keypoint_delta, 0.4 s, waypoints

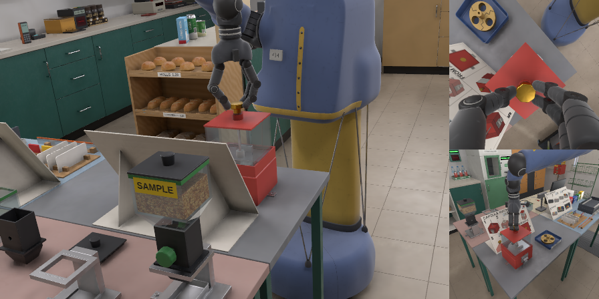R -2 375 1320, 0 100 0, 96 0 26, 27, tips 0 -25 176, 15 25 177, -15 26 177. Base. Camera 654, -3 36 93, 100 9 0

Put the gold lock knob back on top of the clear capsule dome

R501502501516500530480500471t500525490i500479493m500478492 B500500500
